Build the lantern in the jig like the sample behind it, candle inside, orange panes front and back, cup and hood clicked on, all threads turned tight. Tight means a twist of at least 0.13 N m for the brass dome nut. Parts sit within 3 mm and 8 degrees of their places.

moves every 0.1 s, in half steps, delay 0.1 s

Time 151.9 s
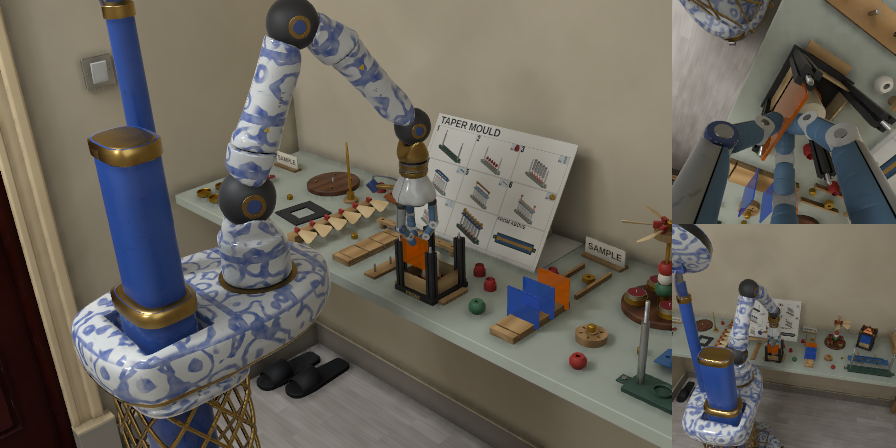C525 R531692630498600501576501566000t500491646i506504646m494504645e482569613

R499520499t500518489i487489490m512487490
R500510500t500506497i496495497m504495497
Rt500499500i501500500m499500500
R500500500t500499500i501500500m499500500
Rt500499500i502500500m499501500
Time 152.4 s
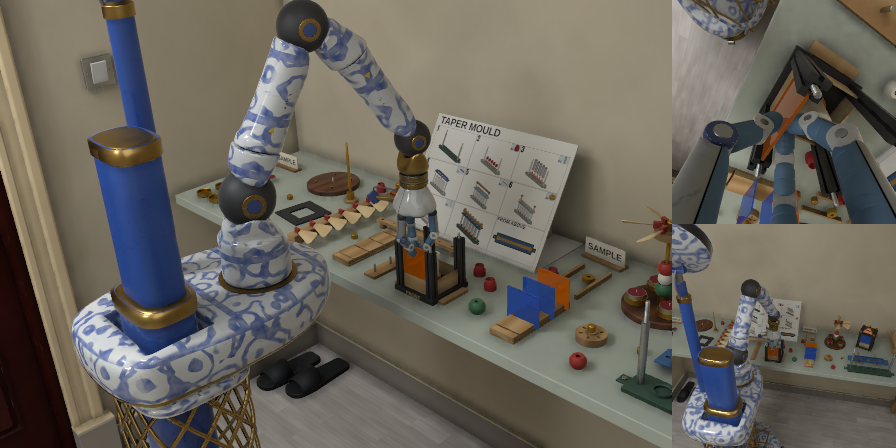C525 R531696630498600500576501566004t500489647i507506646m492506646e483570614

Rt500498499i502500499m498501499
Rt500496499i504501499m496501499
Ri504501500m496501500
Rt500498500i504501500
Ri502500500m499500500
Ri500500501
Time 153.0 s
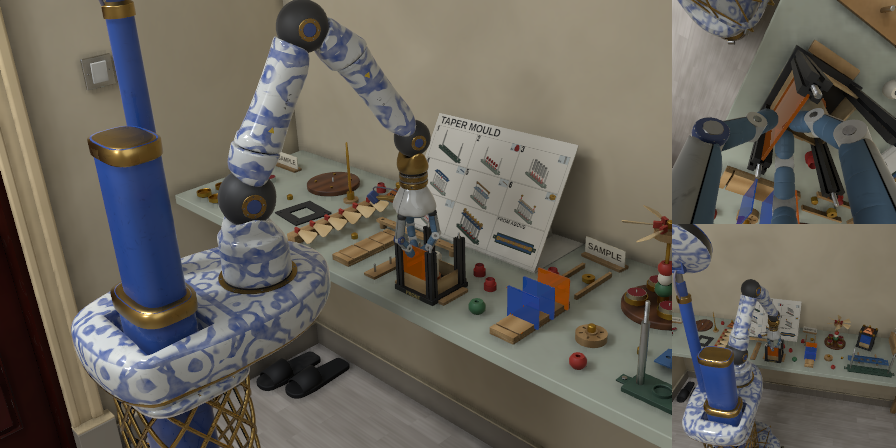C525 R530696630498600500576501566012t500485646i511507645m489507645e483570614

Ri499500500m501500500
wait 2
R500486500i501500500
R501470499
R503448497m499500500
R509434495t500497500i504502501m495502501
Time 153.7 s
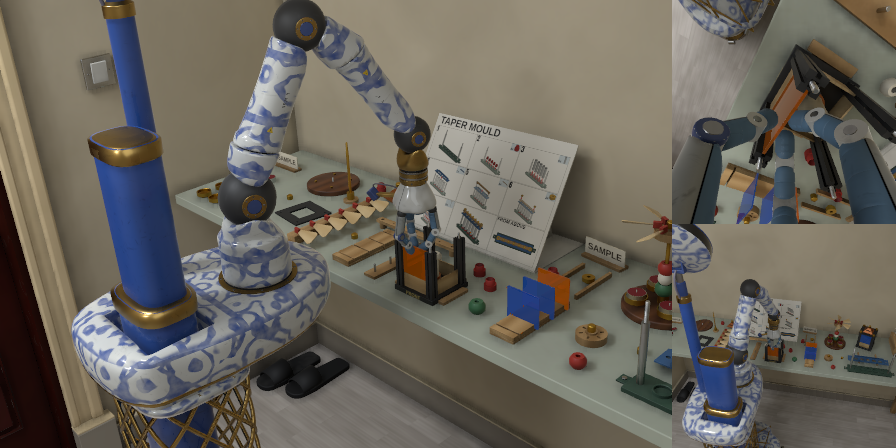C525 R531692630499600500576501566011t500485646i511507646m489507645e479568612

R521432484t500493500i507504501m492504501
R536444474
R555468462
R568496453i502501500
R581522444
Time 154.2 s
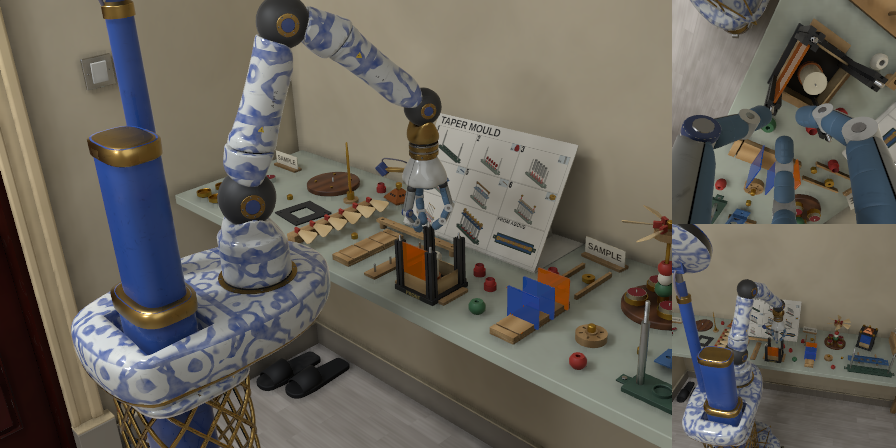C525 R540678624498600501576501566027t500478646i518511647m482511646e479567609

R591538437m499500500
R596546433499500499500
R596548433
R593548433
R589546437
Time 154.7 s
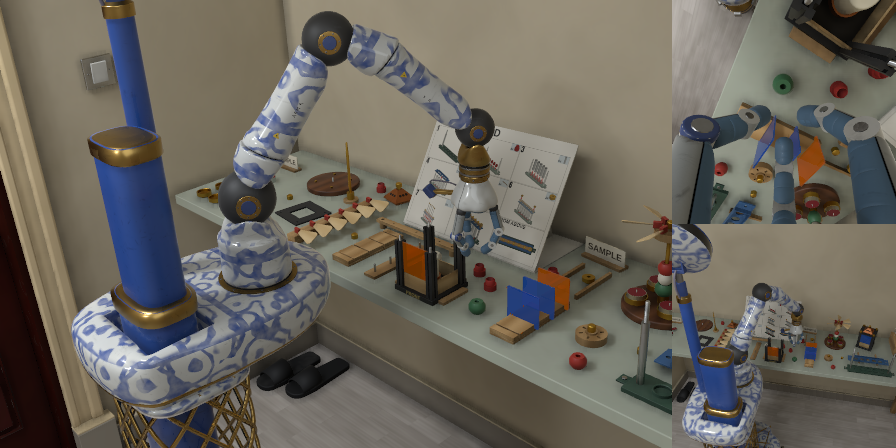C525 R563689606498600500576502566028t500478646i519511647m481511646e501580606

R575540446
R562532458
R546522470
R530516479
R513508491
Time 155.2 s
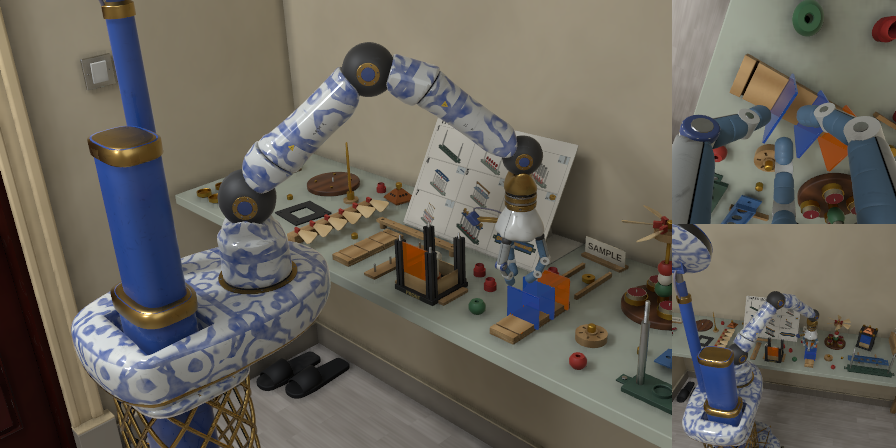C525 R580697594498600500576501566028t500478646i519511647m481511646e514591601

R503502497
hold
R500498500499502499500
hold
hold
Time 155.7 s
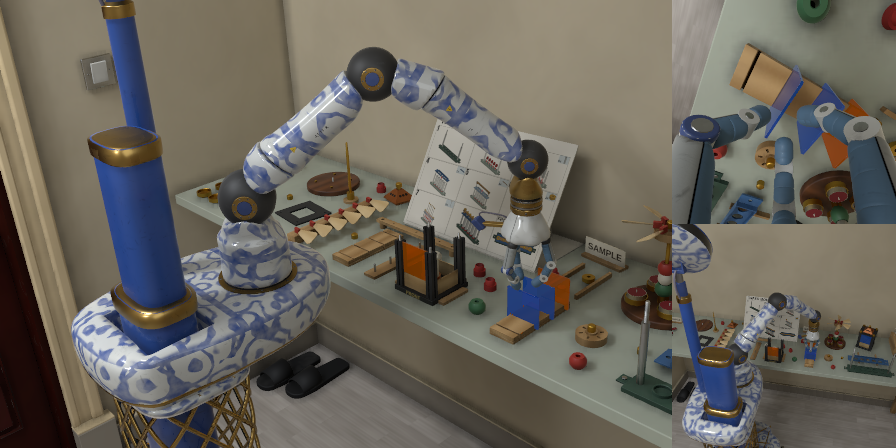C525 R581698593499600500576501565028t500478646i519511647m481511646e514591601

R500508500
R500518500
R500528500501498499500
R500532500
R499528499
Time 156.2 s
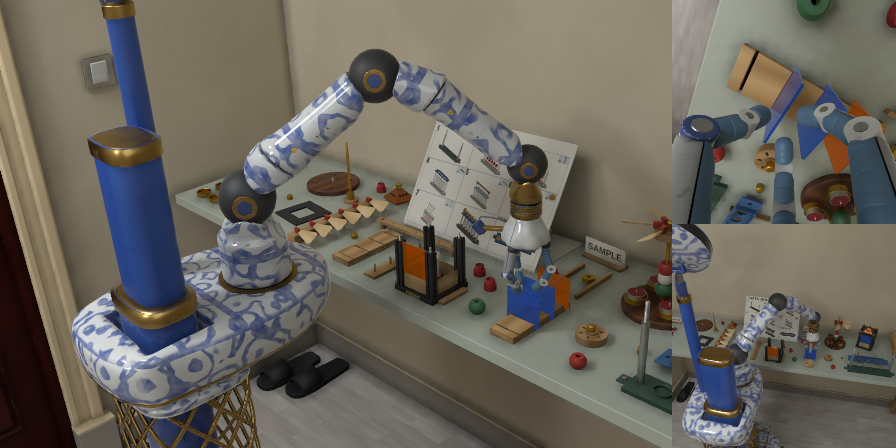C525 R581702593499600500576500565028t500478646i519511647m481511646e516593601

R500520500
R500510500
hold
hold
Rt500504500i496497500m504498500
hold
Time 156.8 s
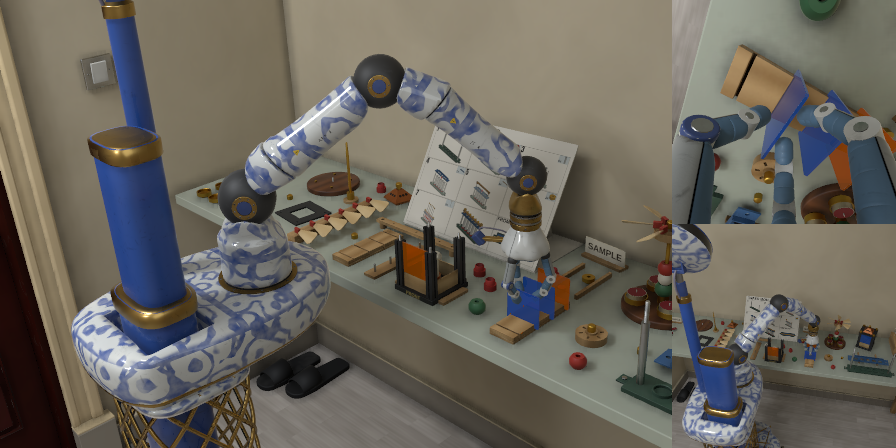C525 R581706593499600500576500566028t500478646i518511647m481511646e516594600

Rt500504500i496497500m504498500
Rt500504500i496497500m504498500
Rt500504500i496498500m504498500
Rt500504500i495498500m504497500
Rt500504500i495498500m504497500
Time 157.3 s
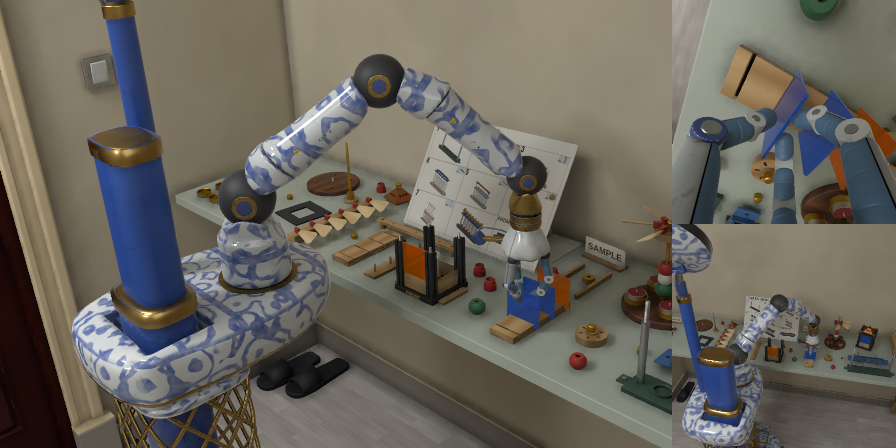C525 R581706593500600500576500566014t500485646i512507647m487508647e516594600

Rt500504501i495497500m504497500
Rt500504501i495497500m504498500
Rt500499500i495497500m505497500
Rt500499499i500499499
Rm505497499
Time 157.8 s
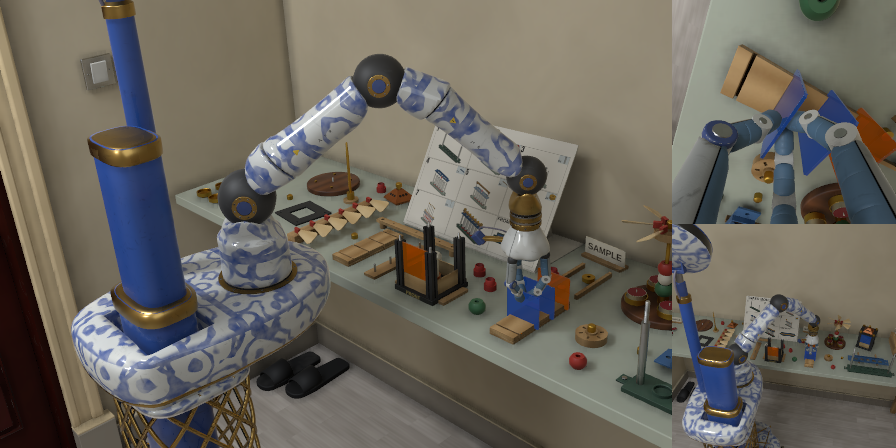C525 R581705593500600500576500566004t500488647i507505648m492505647e516594600

Rt500511495i489494493m510494493
Rt500519491i479488486m518489486
Rt500524487i472484479m524486479
Rt500521488
hold
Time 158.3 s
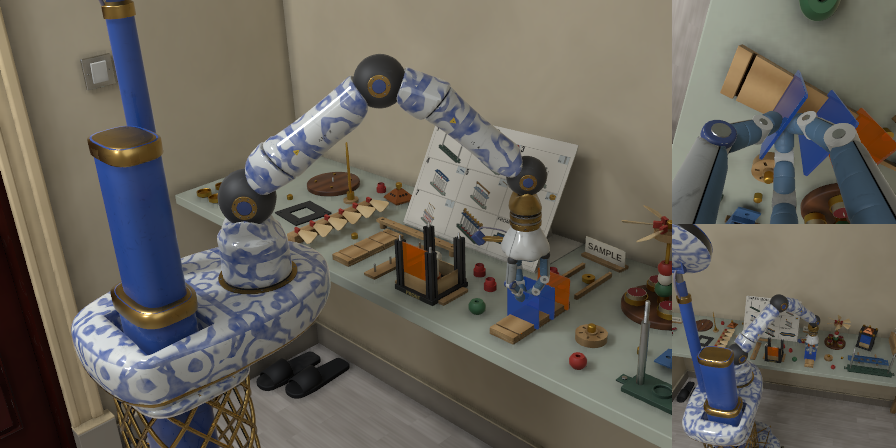C525 R581706593499600500576500566000t500491646i505504646m495504646e516594600

hold
R500492500500498503500
R501482501500498506500
R501468501500498506500
R500452500
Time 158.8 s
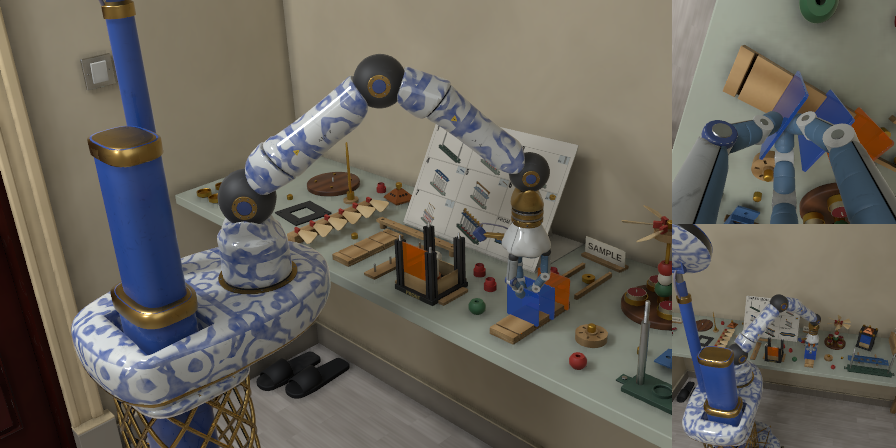C525 R581702594497600500575502566000t500491646i505504646m495504646e516594601

R499430499
R500412500
R494400505500506500500
R487398512500516500500
R475416523500532500500
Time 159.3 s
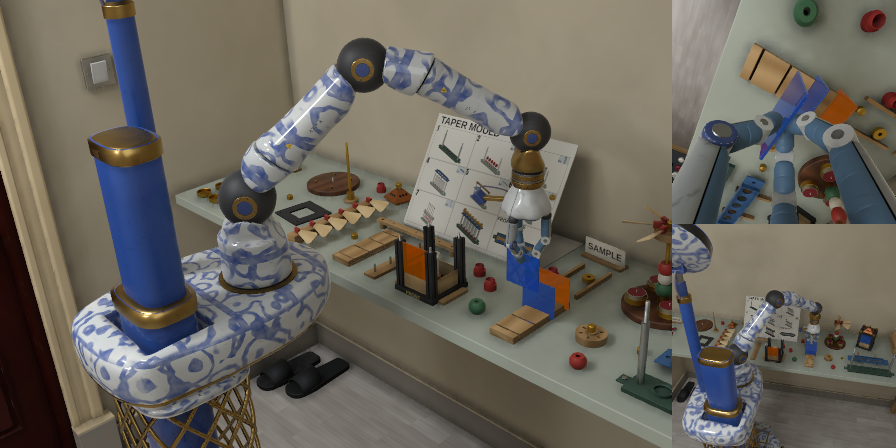C525 R580679595497600500578502563000t500491646i505504646m495504646e507584601

R464440535500548500500
R449464551500566500500
R435482563500582500500
R427496568501592501500
R425500572501596501500
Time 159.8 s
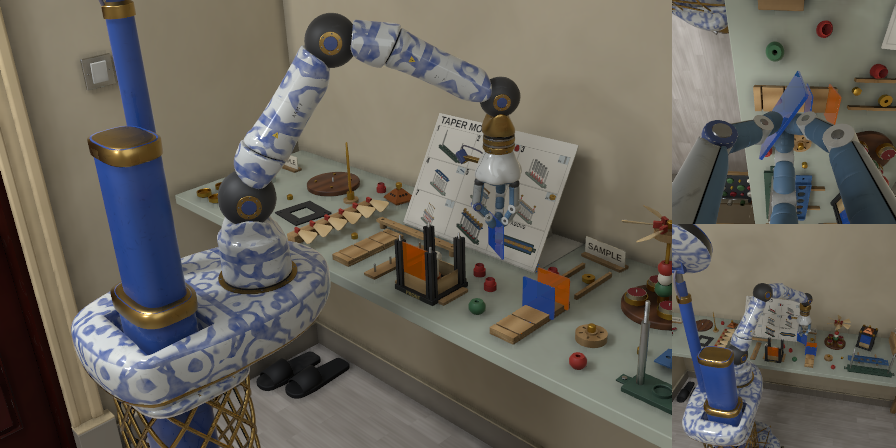C525 R566670609498600502600501504000t500491646i505504646m495504646e493574609

R426502571501594501500
R430502565501588501500
R440502556501576501500
R452500545501562501500
R467500532501546501500
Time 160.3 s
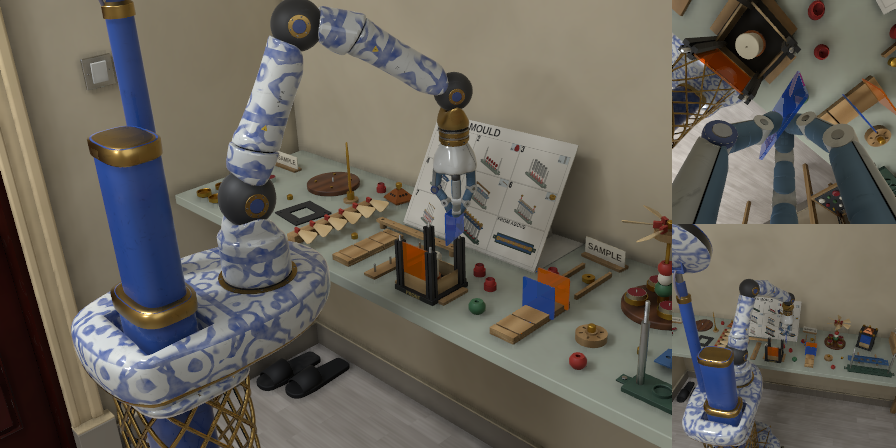C525 R549671625500600503577502436000t500491646i505504646m495504646e479568614

R477500523501530501500
R491500511501514501500
R497500503
hold
hold
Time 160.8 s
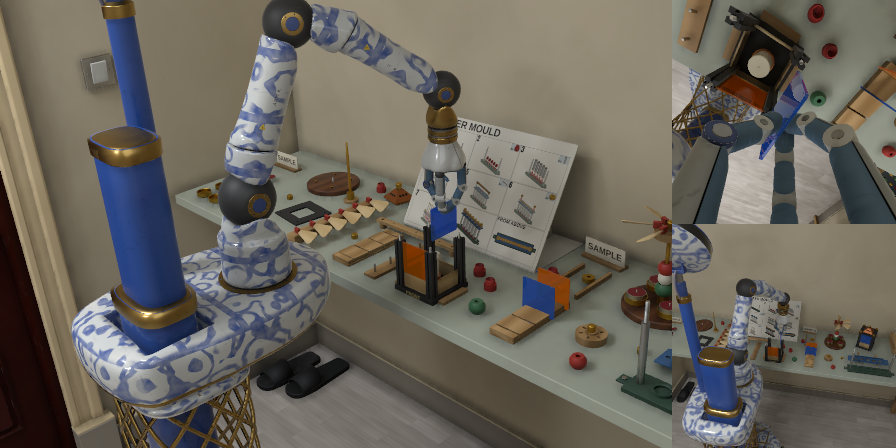C525 R546671628500600503567503426000t500491646i505504646m495504646e477568615

R500508500
R501518501
R501522501
R501520501499502499500
R501512501
hold
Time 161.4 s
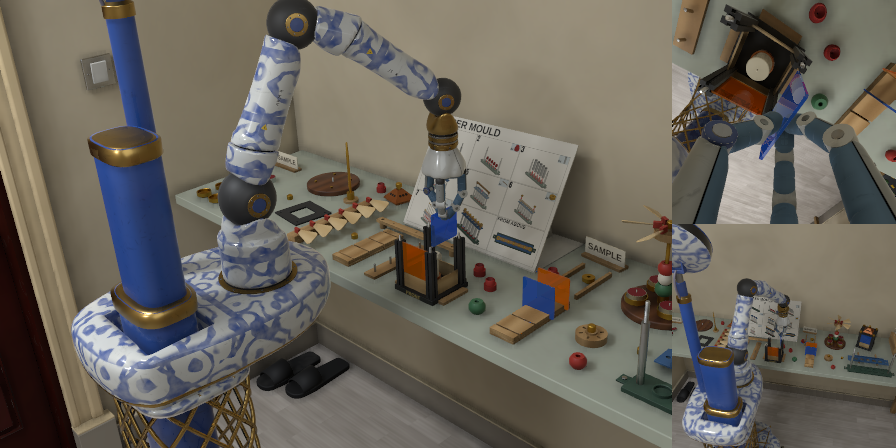C525 R547676628500600503566502425000t500491646i505504646m495504646e479569616

hold
hold
R500506500
R500512500
R500516500
R499514499
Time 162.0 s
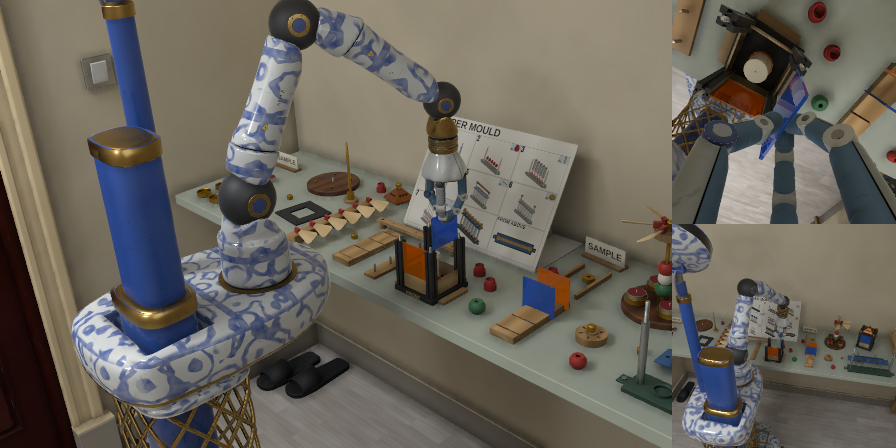C525 R547678629500600503566502425000t500491646i505504646m495504646e481569617

R499508499
hold
hold
R500512500
R500526500
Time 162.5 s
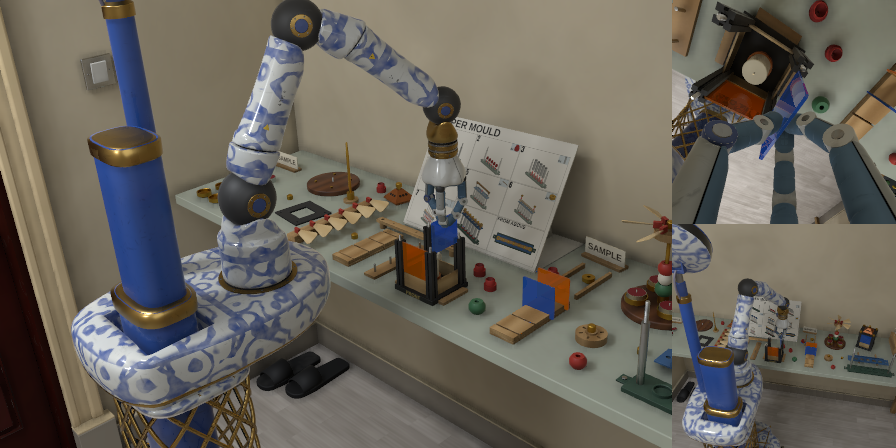C525 R547679628500600503566502425000t500491646i505504646m495504646e481570617

R501544501
R501554501
R500552500
R497544500
R499532499
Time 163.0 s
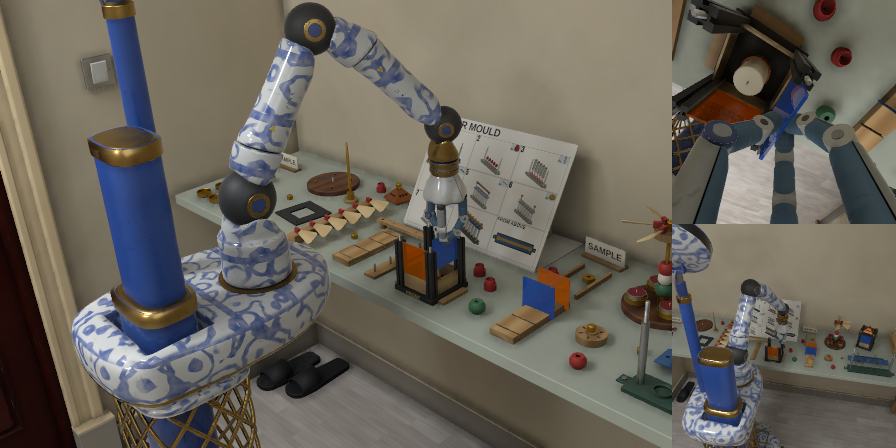C525 R547691629500600503566502425000t500491646i505504646m495504646e488574620

R500520500t500516491i480488485m518489486
R500510500t500506497i493496496m507496496
Rt500499500i501500500m499500500
R500500500t500499500i501500500m499500500
Rt500499499i501500499m499500499
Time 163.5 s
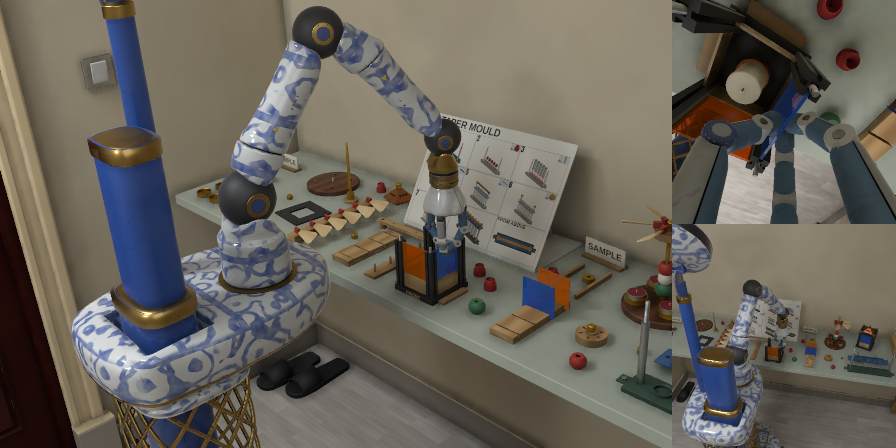C525 R547695628500600503566502425003t500489647i506505647m493505647e490575621

Rt500498499i502501499m498501499
Rt500496500i505503500m495503500
Rt500495500i506503500
Rt500497500
Rt500501500m498501500
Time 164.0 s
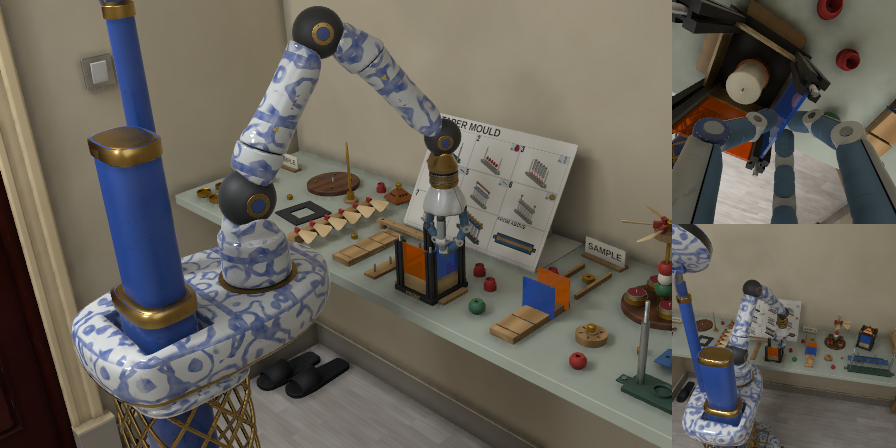C525 R547695629500600503566502425013t500484646i511508646m489507646e490575621

Rt500501500
Rm499500500
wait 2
R500486500
R500472500
R501452499500498500500
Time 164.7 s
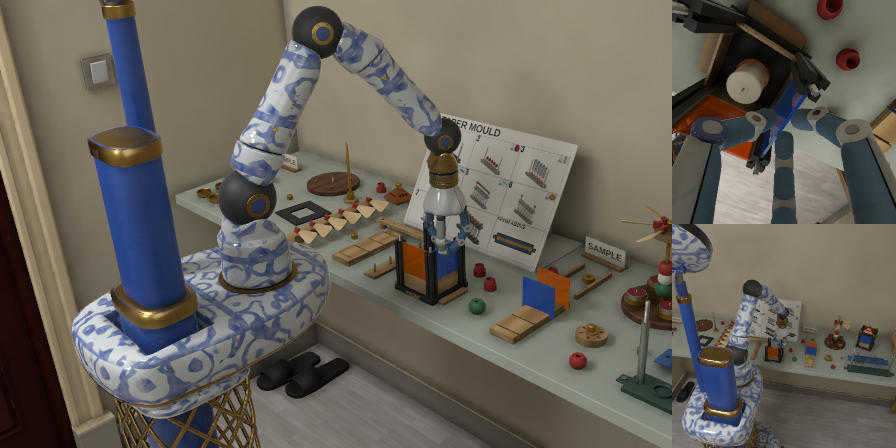C525 R547693629500600503566502425015t500484646i513508646m487508646e488574620

R506440498500494500500t500497500i503501500m496502500
R516442491500484500500t500494500i506503500m494503500
R526458485500474500500
R543482476499458499500
R554504468499444499500
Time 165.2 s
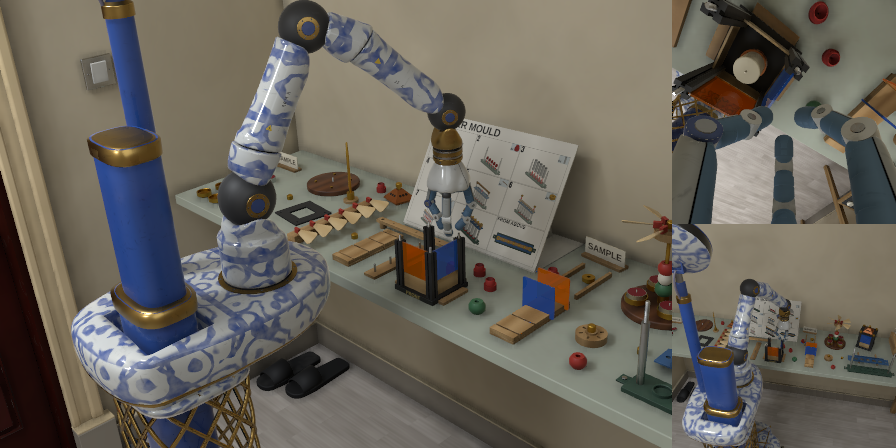C525 R551681626500600503577502436026t500479646i518511646m482510646e486572617

R569522460497430500500
R581534452499420499500
R588542448499412499500
R590542447499410499500
R584540450500414497500
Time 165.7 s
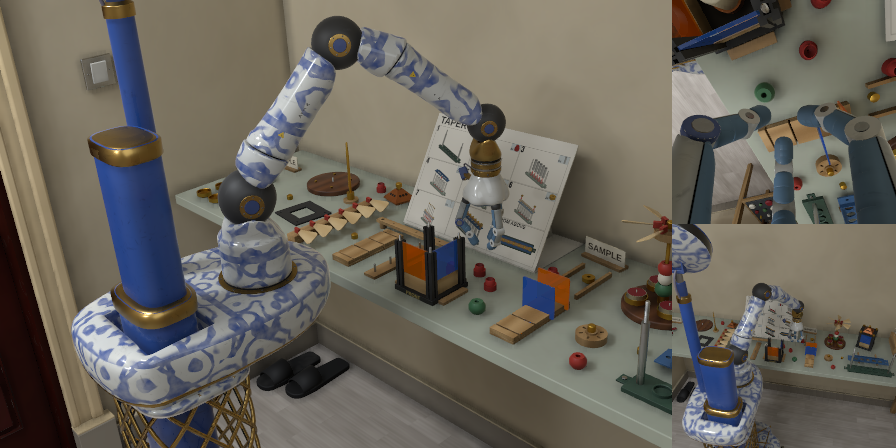C525 R570688614499600502600501501028t500478646i519511646m481511646e505583611

R578536452500420497500
R566530460499434496500
R554524471497446497500
R537516481499462499500
R522512486500476497500
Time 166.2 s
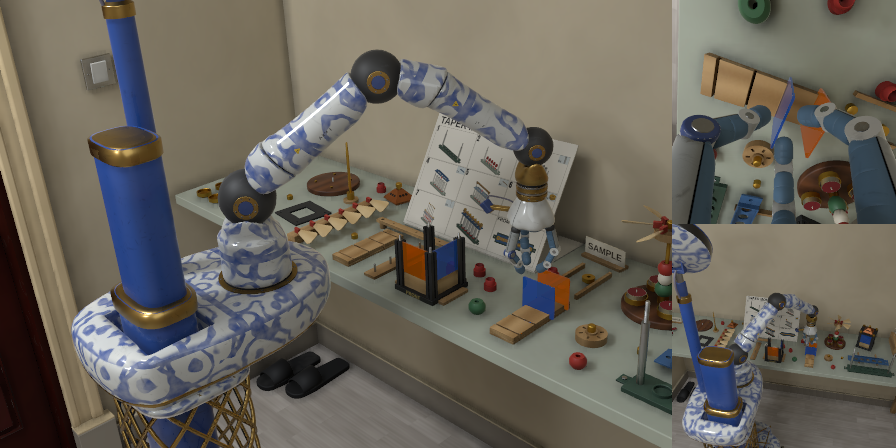C525 R588696603499600500581501559028t500478646i519511646m481511646e518596603

R513506494500488497500
hold
hold
R499498499500500500500
hold
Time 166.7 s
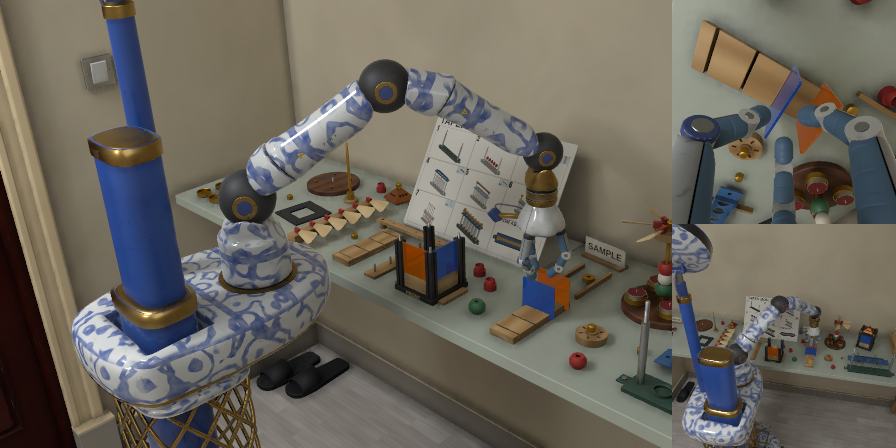C525 R590698602499600501576500565028t500478646i519511646m481511646e519597602

R500500500
R500508500
R500516500
R500526500
R500532500
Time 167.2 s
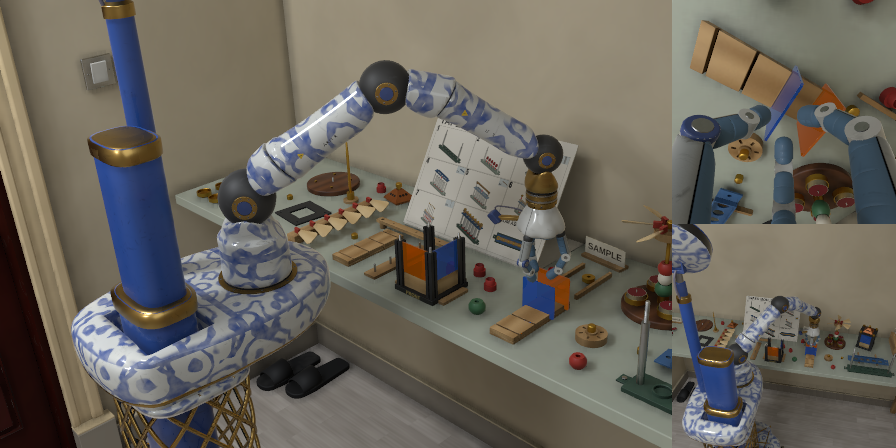C525 R590700602499600501576500565028t500478646i519511646m481511646e520599602

R501530499500498500500
R501520499
R499510499
hold
hold
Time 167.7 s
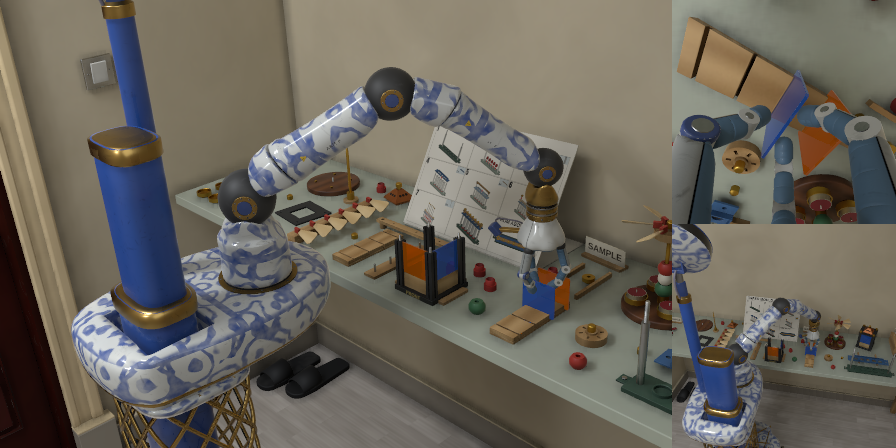C525 R590706601499600501575500566028t500478646i519511646m481511646e521601601

Rt500502500i498499500m502499500
Rt500504500i497498500m504498500
Rt500504500i497498500
Rt500504500i496498500m504498500
Rt500504500i496498500m504498500
Rt500504500i496498500m504498500
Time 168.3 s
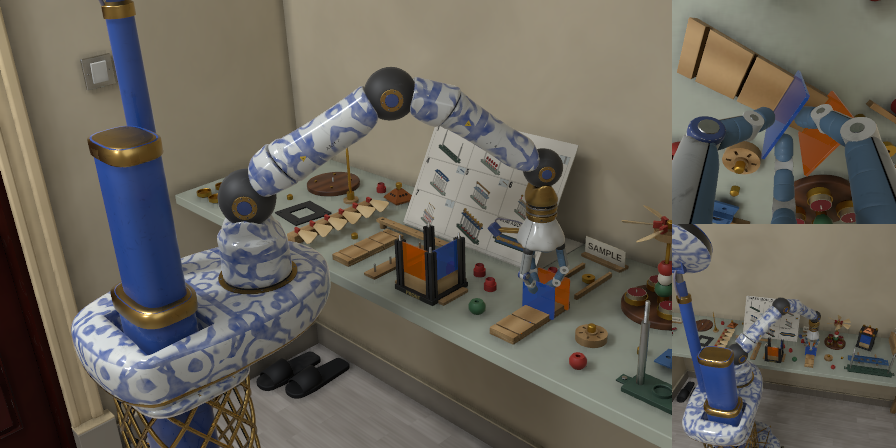C525 R590705601499600501575500566018t500483646i515509646m485508646e521601602

Rt500504500i496497500m504498500
Rt500504500i496497500m504498500
Rt500504500i496497500m504497500
Rt500504500i496497500m504497500
Rt500499500i496497500m502498500
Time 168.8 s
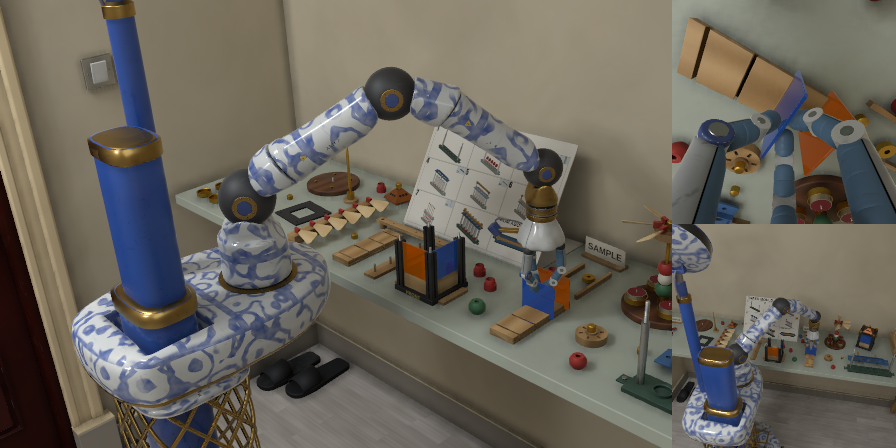C525 R590705601499600501575500566007t500489647i510506647m491506647e521601602

Rt500499500i495497500m500500499
Rt500501499m502499499
Rt500510496i490494493m511493494
Rt500518491i481489485m520488486
Rt500522487i475485478m526485480
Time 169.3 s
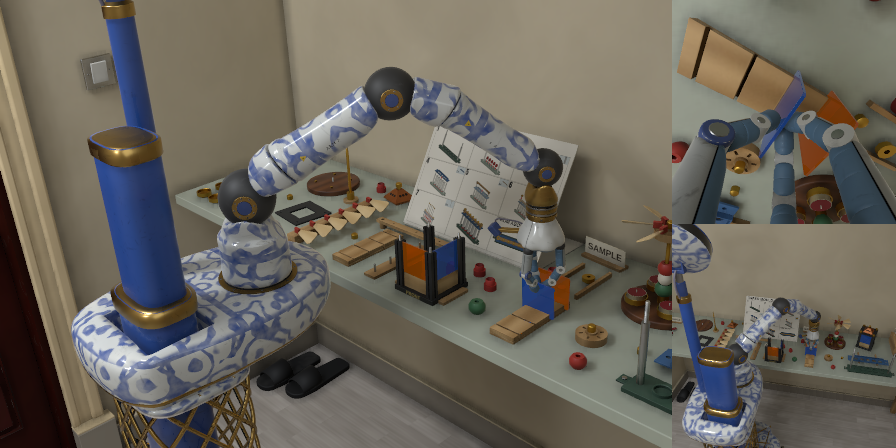C525 R590705601499600501575500566001t500489647i506504647m493504646e521601602

Ri476486480
hold
hold
R501492501497500503500
R500482503494498505500
R500468503
